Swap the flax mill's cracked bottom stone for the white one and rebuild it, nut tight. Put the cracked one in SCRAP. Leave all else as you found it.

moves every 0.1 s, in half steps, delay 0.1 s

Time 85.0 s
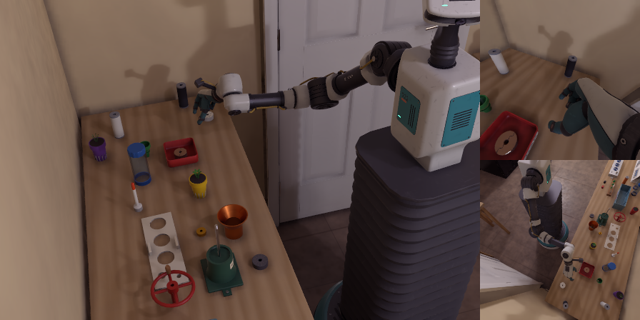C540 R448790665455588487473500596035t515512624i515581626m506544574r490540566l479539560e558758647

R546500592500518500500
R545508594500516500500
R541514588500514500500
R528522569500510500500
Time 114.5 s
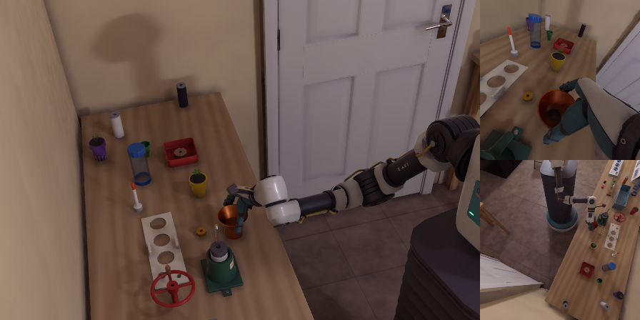C540 R479796538463592490474500596096t515488623i524606624m507606626r490540566l479539559e580771539

Rt500509501i500496501m500495499
R501496498
Rt500508501i500493501m500495500
Rt500501500i500494500m500494500
Ri500497500m500494500
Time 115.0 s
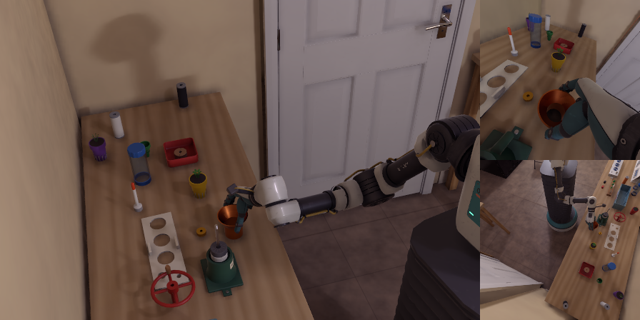C540 R479796538463592490474500596090t515496624i523600625m506601625r490540566l479539559e580771538

Ri500501500m500495500
Rm500494500
Rm500494500
Rm500495500
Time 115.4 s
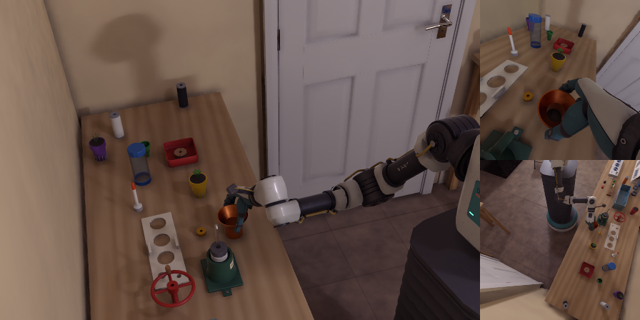C540 R479796538463592490474500596087t515495624i524601625m506593625r490540566l479539559e580771539

Rt500503500i500499500m500499500
Rt500510501i500496501m500497500r500500499
Rt500516502i500493502m500494500r500500497l500500497
Rt500519502i500491502m500491500
Ri499490502m500490500r500500497
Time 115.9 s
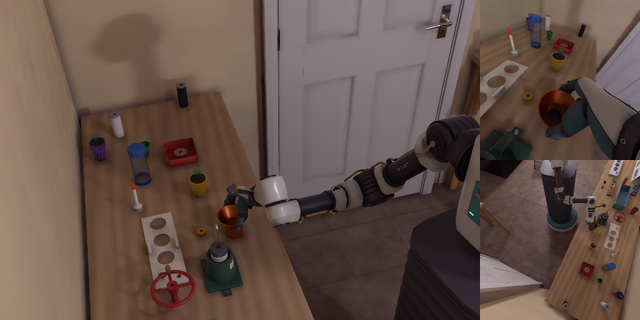C540 R479796538463592490474500596082t515499624i524600626m506592625r490540564l479539558e580771538

Rt501518501i499489501m500489499r500500497l501500498
Rr500500497l501501498
Rr500500497l501501498
Rr500500497l500500498
hold
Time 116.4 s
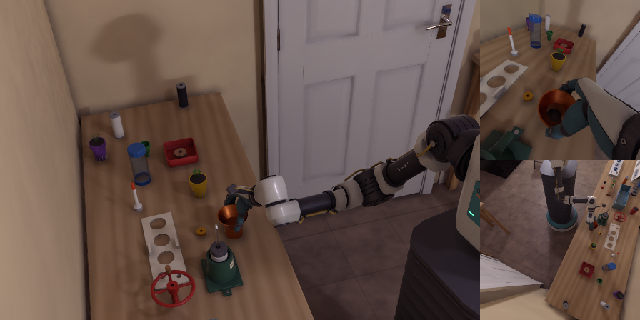C540 R479796538463592490474500596081t515499625i524598625m506591625r491540559l479540554e580771539

R501484498r500501497l500500498
R501462498502498501500
R501432496502494501500
R502406491500486500500r499501499l500501499
R498392483500478500500
